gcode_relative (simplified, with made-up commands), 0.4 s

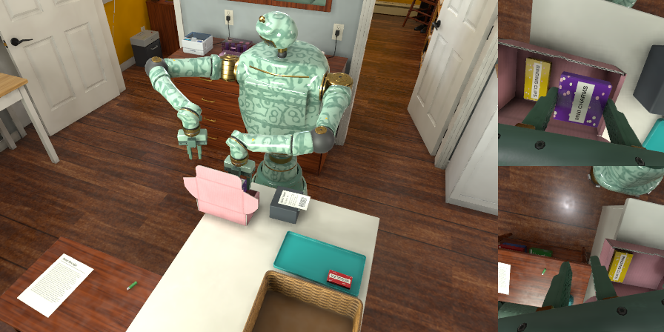R 425 -236 178, 0 -1 -100, -43 90 0, 27. L 456 -19 124, 0 0 -100, -2 100 0, 61. Base. Camera 1352 415 1088, -69 -30 -66, -40 92 -1

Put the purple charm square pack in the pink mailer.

T2 G91 G1 X27.5 Y0.2 Z-43.2 A0.0 B0.1 C-0.7 S58.7
